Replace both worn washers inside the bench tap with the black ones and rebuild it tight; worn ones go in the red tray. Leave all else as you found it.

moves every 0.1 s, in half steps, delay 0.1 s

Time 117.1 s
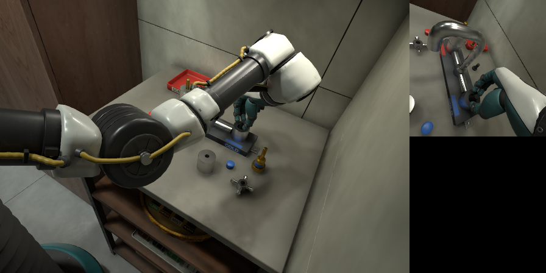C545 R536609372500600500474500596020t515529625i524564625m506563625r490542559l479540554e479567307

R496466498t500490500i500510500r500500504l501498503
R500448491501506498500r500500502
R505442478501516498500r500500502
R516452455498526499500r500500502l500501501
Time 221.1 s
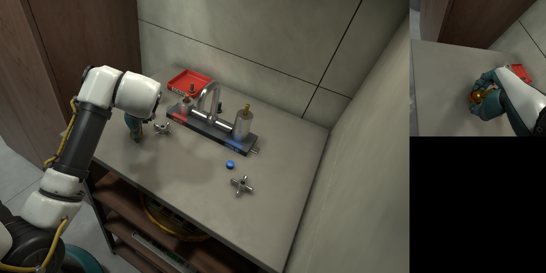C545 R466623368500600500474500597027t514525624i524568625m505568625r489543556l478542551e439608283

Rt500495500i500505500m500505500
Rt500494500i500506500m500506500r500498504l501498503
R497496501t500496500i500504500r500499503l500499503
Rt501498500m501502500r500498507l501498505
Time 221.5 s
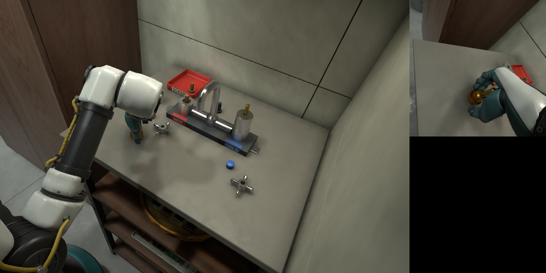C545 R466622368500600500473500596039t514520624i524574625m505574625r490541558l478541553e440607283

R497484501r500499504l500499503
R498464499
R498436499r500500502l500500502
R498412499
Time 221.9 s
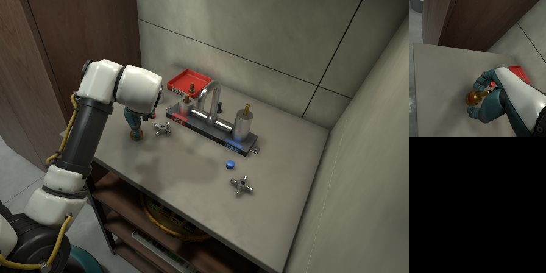C545 R466618368500600500473500596041t515519624i524575625m506575625r490540562l478540556e441607284

R497398501r500500502
R499400502r500500502l501500502
R508418510500506500500t500511500i500489500m500489500r500500502
R524442524500512500500t501512498i499495499m500494498r500500501l501500501
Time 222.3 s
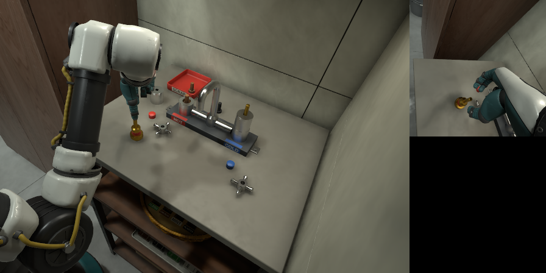C545 R466599368500600500473500596040t515519624i524574625m506574625r490540565l478539559e449602290

R543470541498516499500t500503500i500497500m500497500r500500501
R562492557500516500500t500502500i500496500m500496500
R573510566500514500500t499500501i500498501m500497501
R577520568501514498500i500496500m500496500
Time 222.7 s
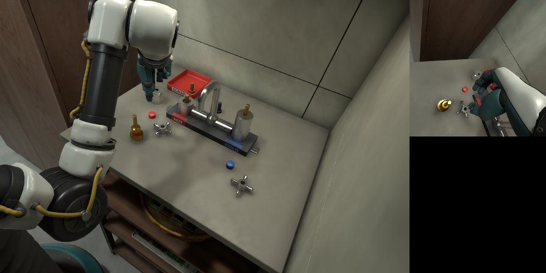C545 R477594377499600500484500599024t515527624i524567625m506566625r490540566l479539559e453597300

R573526566501514498500t501510498i499495499m500495499r500500499
R572528564501516498500t503528489i498485495m499486494r500500497l500500498
R561526554501516498500t501508498i499496499m500496499r500500499l500499500
R544522542501516498500t499491503i501504502m500505502r500500501
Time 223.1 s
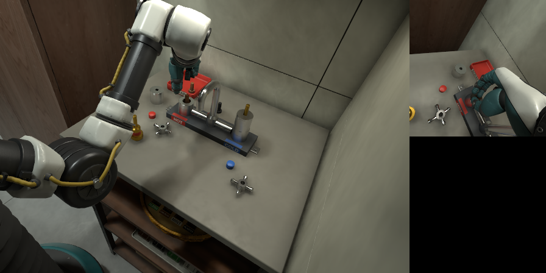C545 R492600391499600499494501600000t517545619i522556623m506556622r490540564l479539558e455591311

R526514525502512496500
R511504509502508496500t499490503
hold
Ri500501500
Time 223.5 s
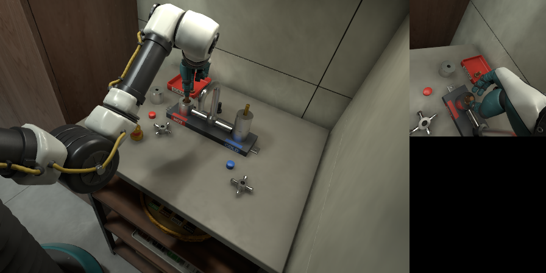C545 R497603396500600500501500600018t515531624i524563626m506564625r490540566l478539559e455588316

hold
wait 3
R497498501
hold
hold
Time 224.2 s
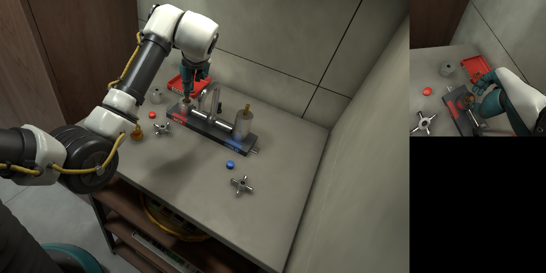C545 R497603396500600500501500600019t515530624i524564626m506564625r490540566l478539559e454588316

hold
R497508497
R495518496502500501500t500505500i500494500m500495500
R497524497
R499520497t500505500i500494500m500495500
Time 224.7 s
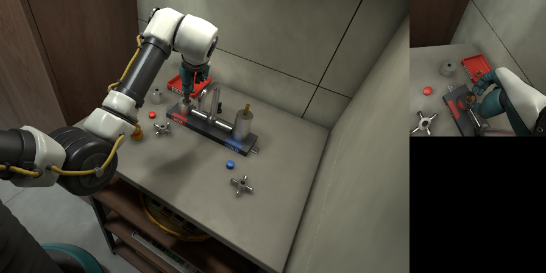C545 R497605396500600500501500600017t515531624i524563626m506563625r490540566l478539559e454589315

R498510499t500505500i500494500m500495500
R496502498t500504500i500494500m500495500
Rt500501500i500493500m500495500
Rt500504499i499498499m500499499
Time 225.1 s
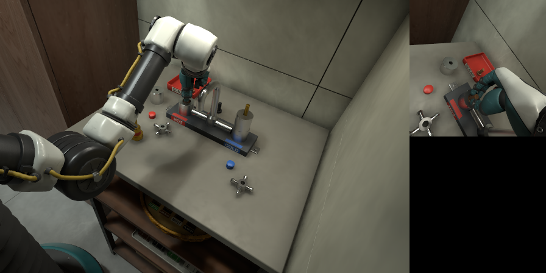C545 R497608396500600501501499600005t515536625i524555626m506557626r490540566l478539559e454590314

Rt501510497i499497498m500498498r500500498l501501498
R498498499t501514495i498497497m500497497r500500497
Rm500496498l501501497
Ri498493497m499493497r500500497
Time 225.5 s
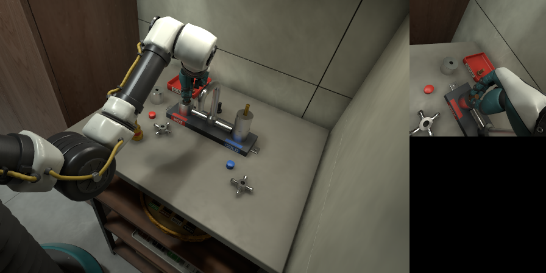C545 R497608395500600500501500600003t515537624i524555626m506557625r490540564l479539558e454590314

Rt501510497r500500497l501500498
R498486499i499492498l500500498
R498466499i499493498m500494498r500500497l500500498
R497448501
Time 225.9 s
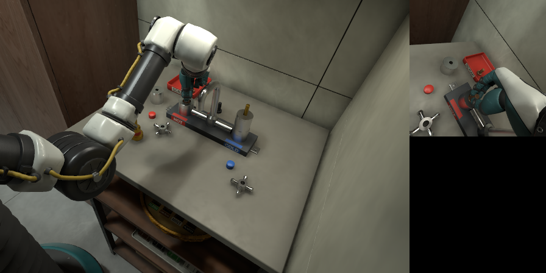C545 R497608395500600500501500600002t515538624i524554625m506556625r490540561l479540555e454590314

R497442503t501512496i498495498r500501497l500501498
R493454515500502500500
R491474535500506500500
R485498561500508500500m500494497r500501498l500501498
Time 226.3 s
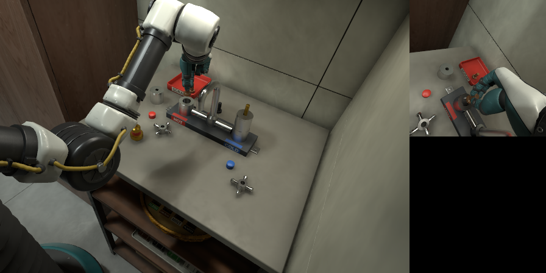C545 R497598397500600501502499600002t515538624i524554625m506556625r490541558l478541553e455586317

R483514580500508500500
R482524588498506499500
R483530591501506498500t500511496r500502499
R484532587501506498500
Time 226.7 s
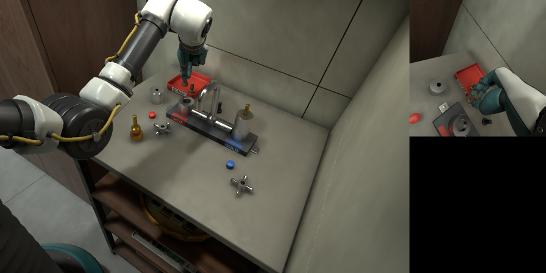C545 R495601412499600500507500600002t515538624i524554625m506556625r490541556l478542551e449580330

R485534581501506498500
R486528570501508498500
R487524553503508499500
R491514533503506499500
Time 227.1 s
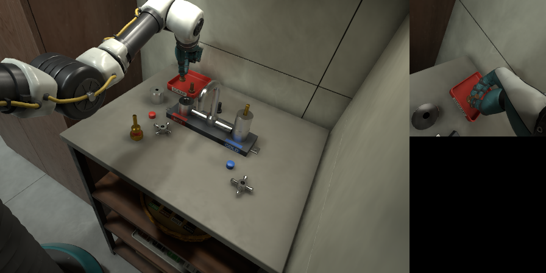C545 R492608429499600499511501599002t515538624i524554625m506556625r490543555l478542551e445567341

R496506514
R498498504501502498500
hold
R496496498
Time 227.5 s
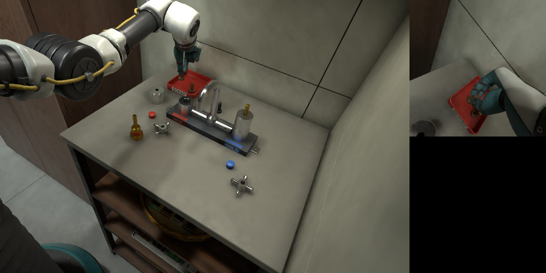C545 R491610433499600500514500599002t515538624i524554625m506556625r490543555l478542551e444562344

hold
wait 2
R495494496
hold
hold
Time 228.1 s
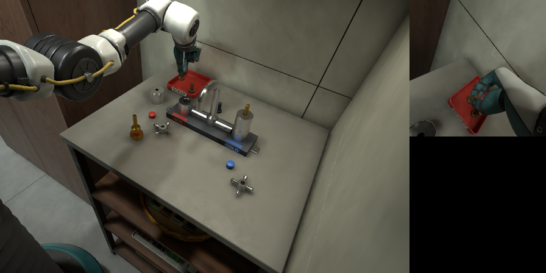C545 R491610433500600500514500599002t515538624i524554625m506556625r490543555l478542551e444563344

hold
R496510498
R496522498
R496528498
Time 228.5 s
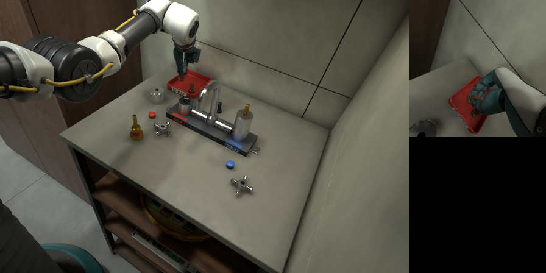C545 R491612433500600500514500599002t515538624i524554625m506556625r490543555l478542551e444563343

R498526499
R499520497
R497514497t500508498i499496499m500495498
R497506497501496498500t500503499i500499499m500498499
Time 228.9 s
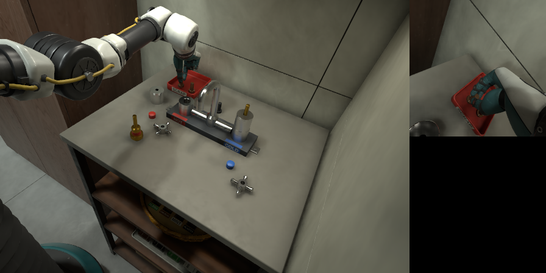C545 R491617433500600500514500599002t515538624i524554625m506556625r490543555l478542551e444562344

R496500498500494500500t500499500i500501500m500501500
R496496498500496500500t500497500i500504500m500504500
R496496498t500495500i500505500m500506500
Rt500493500i500510500m500508500r500498504l500499504
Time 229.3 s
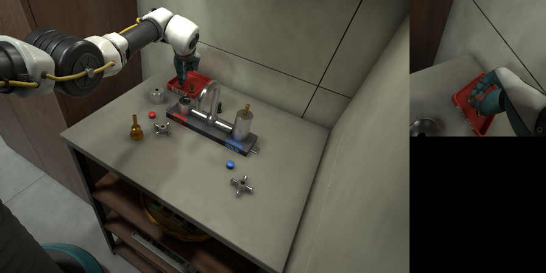C545 R491618433500600500512500599008t515535624i524556625m506559625r490543555l478542551e445560344

Rt500495500i500507500m500505500l500499503
Rt500498500m500502500r500498507l501498505
Rr500500504l500500503
R497492497r500500502l500500503
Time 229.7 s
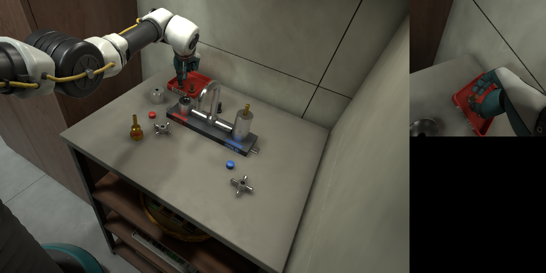C545 R491618433500600500512500599020t515530624i524564625m506565625r490541561l478540555e445561344

R497476497r500500502l500500503
R498458495500504500500l500500502
R507440490500524500500r500500502
R518434480500544500500r500500502l501500501
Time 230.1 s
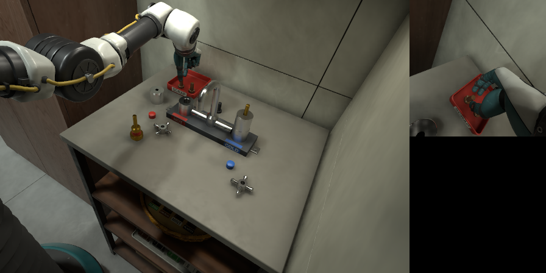C545 R491613433500600500514500599019t515530624i524564625m506564625r490541564l478540558e445563343

R536446464500556500500l501499501
R554466450500558500500r500499501
R565488439498558499500
R568500437498556499500
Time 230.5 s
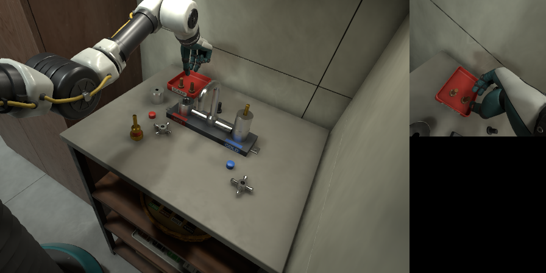C545 R500604425500600501551500586019t515530624i524564625m506564625r490540566l479539559e443570340

R568512437500554500500
R568518438500552500500
R564526441500554500500
R557530447498556499500
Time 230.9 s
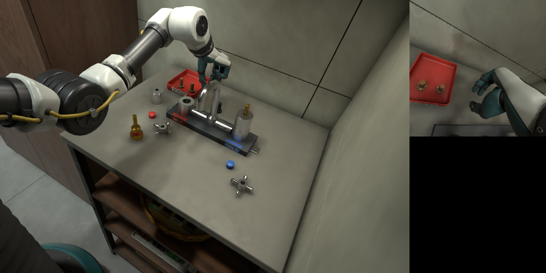C545 R515608412499600500580500561019t515530624i524564625m506564625r490540566l479539559e447574335

R542528460498556499500
R527520475501552498500
R510510487501534498500
hold
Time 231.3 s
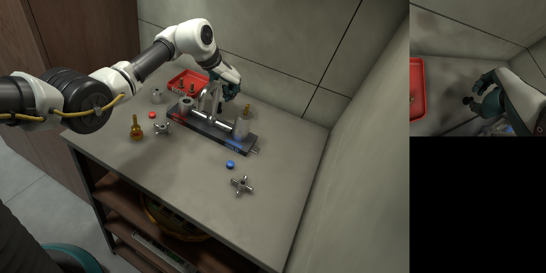C545 R524614405500600500596500527019t515530624i524564625m506564625r490540566l479539559e449573335

R496496498
hold
hold
R496508500
R495520502t500505500i500495500m500495500
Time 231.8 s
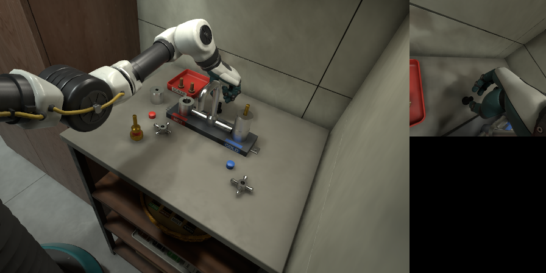C545 R524614405500600500597500525019t515530624i524564625m506564625r490540566l479539559e449572335

R493526501
R496520500t500505500i500495500m500495500
R496512498t500504500i500495500m500495500
R496502498500500500500t500504500i500495500m500495500
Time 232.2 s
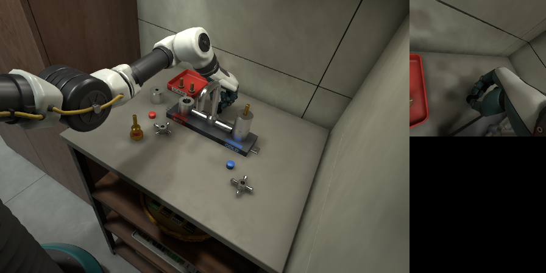C545 R523619405500600500597500525009t515535624i524559626m506559625r490540566l479539559e449572336

Ri500494500m500497500
R496496498t500499500i500494500m500500499
Rt500504498i499498499m500497498
Rt500509497i499498498m500495498r500501498l500500498
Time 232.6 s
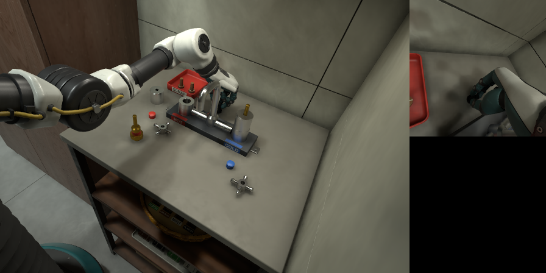C545 R523619405500600500597500525005t515535625i524553626m506557625r490540566l479539559e449572336

Rt501511497r500500497
Rt501509498l501500497
Rr500500497
R496486498500494500500t500507498i499497499m500494498r500500497l501501497
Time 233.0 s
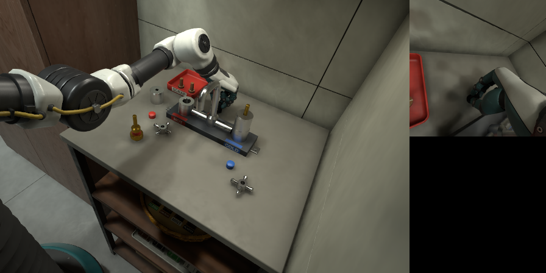C545 R523620405500600500597500525003t516538624i524554625m506557626r491540563l479539557e449572336

R495468498500482500500
R489450495500464500500r499500497l500500498
R478442490500446500500l500500498
R467444485500434500500
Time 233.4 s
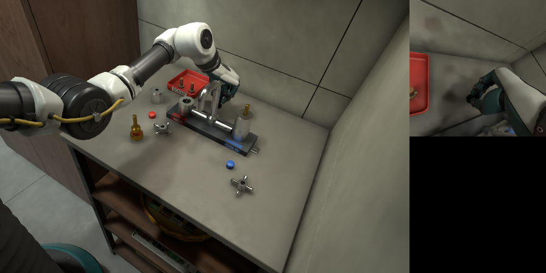C545 R522613405500600500591500541003t516537624i524554625m507557626r490540559l479540554e449575333

R455450482500430500500t500509497m499494497r500501498l500501498
R446454480500430500500t500510497i499496499m499493497
R442460478500430500500t500511496m499493496
R440468477500430500500i499496498r500501499l500501499
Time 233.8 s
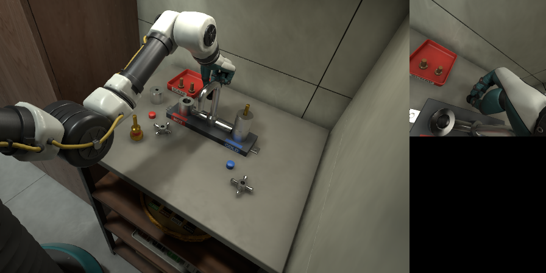C545 R513604401501600500561500579003t516538624i524554625m506557626r490541557l479541552e451583325

R440476477499430502500
R444484479499430502500r500501499
R452492480499430502500
R463502485499432502500
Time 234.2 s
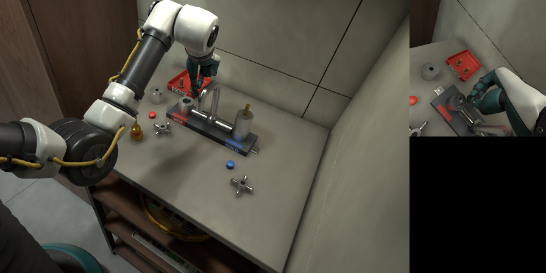C545 R502600397501600500516500599002t516538624i524554625m506557625r490542556l478541551e454586318

R474512490499436502500t499510497r499502499
R485512493499450502500
R493504497501474503500t499508497i499497499
Rt499506498i499498500m500494498
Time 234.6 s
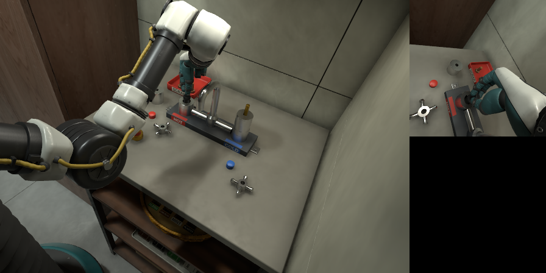C545 R497602395501600500476500597002t516538624i524554625m506557625r490543556l478542551e458584316

hold
Rt499507498r500500501
hold
hold
R497498501
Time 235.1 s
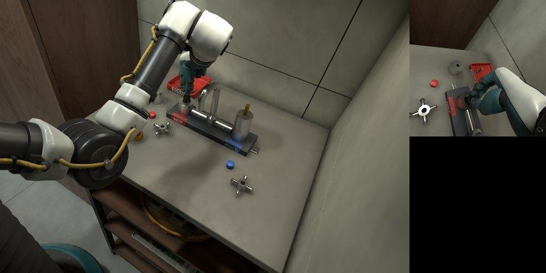C545 R497602395500600500475500597003t515537624i523554625m506557626r490543556l478542551e459584316

R499498502
hold
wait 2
R496498498
R496502498499500497500
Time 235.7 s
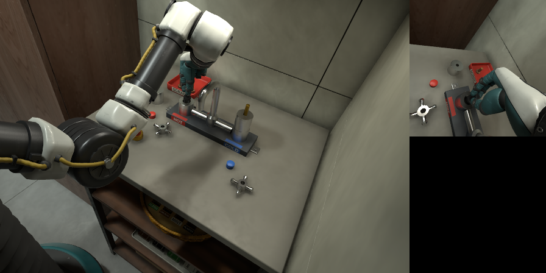C545 R498603395500600500475500597003t515537624i523554625m506557626r490543557l478542551e459584316

R496506498
R496508500
R496508498
R496508498
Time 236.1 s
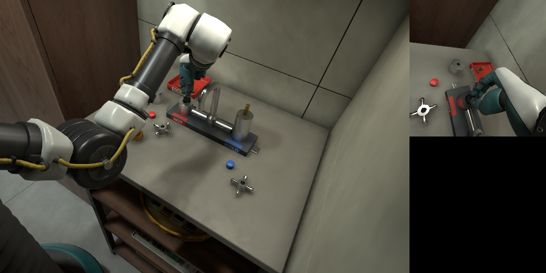C545 R497604395501600500475500597003t515537624i523554625m506557626r490543557l478542551e458584316

R497508497
R497508497
R497508497
R497508497
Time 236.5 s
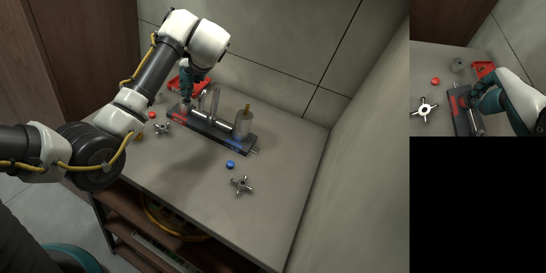C545 R497607395501600500475501597003t515537624i523554625m506557626r490543557l478542551e458585315

R496506498t498507497i500499499m500494497
hold
R496498498
hold
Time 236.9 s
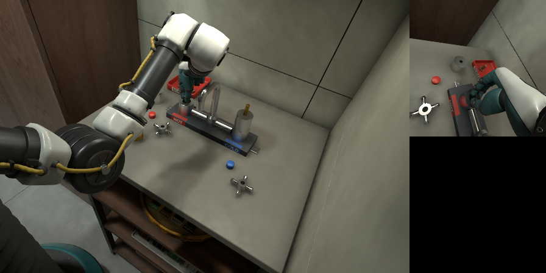C545 R497609395501600500475500597003t515537624i524554625m506557626r490543557l478542551e458586315

hold
R496496498500498500500t499505499m500496498
R496496498500496500500t500502500i500499500m500499500
R498496499500496500500t500499500i500501500m500501500
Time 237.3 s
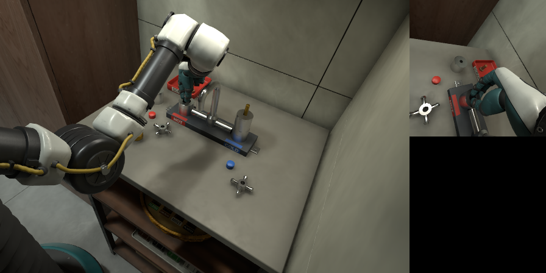C545 R497609395501600500475500597003t515537624i524554625m506557625r490543557l478542551e458586315

Rt500497500i500504500m500503500
Rt500494500i500507500m500506500
Rt500493500i500509500m500507500r500500502l501498503
Rt500496500m500504500r500497504l501498505
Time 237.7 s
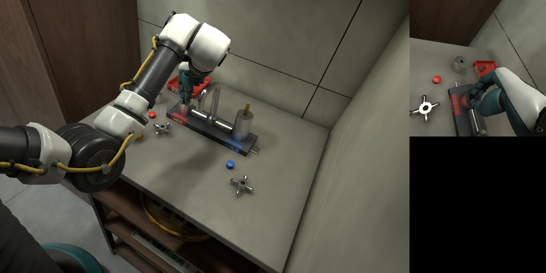C545 R497609395501600500473500596010t515534624i524558625m506560626r490543557l478542551e458586315

Ri500503501r500499503l501498505
R496484498t500490500i500511501m500510500r500498506l500500502
R496462498i500510500l500500502
R492450494t500491500r500499504
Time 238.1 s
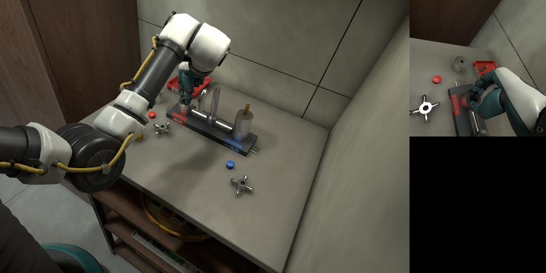C545 R497608395500600500473500596023t515528624i524566626m506567626r490541561l479539556e458586315

R482452485r500500502l501499502
R463464470l500500502
R439478450500502500500r500500501l500500502
R422494436
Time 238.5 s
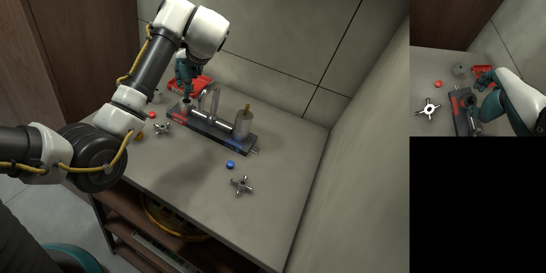C545 R494599392501600500473500596040t515519624i524574625m506574626r490540565l479539558e459586314

R416502429
R416508429
R417512431499502502500
R428512441
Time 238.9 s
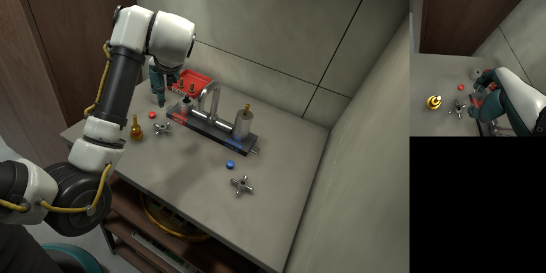C545 R478600378501600500474500597040t515519624i524574625m506574626r490540566l478539559e453597300

R444508455
R463504470
hold
R495500498500502500500
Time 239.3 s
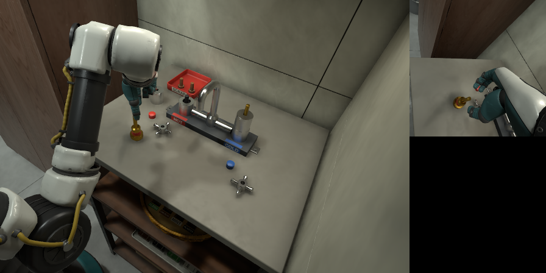C545 R466602368501600500475500597040t515519624i524574625m506574626r490540566l478539559e448603290

hold
R497498501
hold
hold
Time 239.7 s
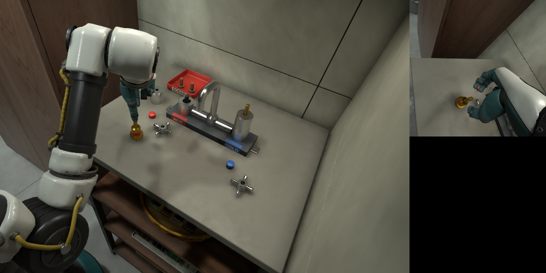C545 R466602368501600500476500597040t515519624i524574625m506574626r490540566l478539559e447603290

R496516498
R496536498
R496550498499500502500
R496552498
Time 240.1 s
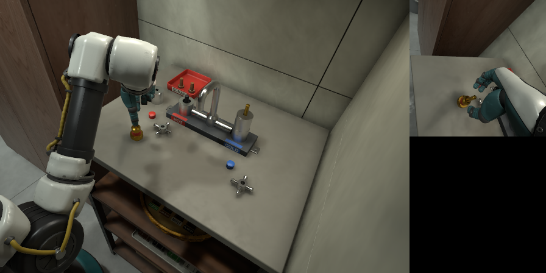C545 R466607368500600500476500597040t515519624i524574625m506574626r490540566l478539559e445604288

R498554499
R498552499t500505500i500496500m500494500
R497544501
R497534501t500505500i500496500m500494499
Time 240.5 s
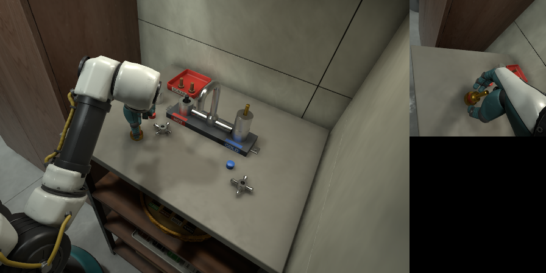C545 R466618368500600500476500597035t515521624i524572625m506571626r490540566l478539559e441607284

R498520499t500504500i500496500m500494499
Rt500504500i500496500m500499500
Rt500499500i500496500
Rt500505499i499499500m500498499
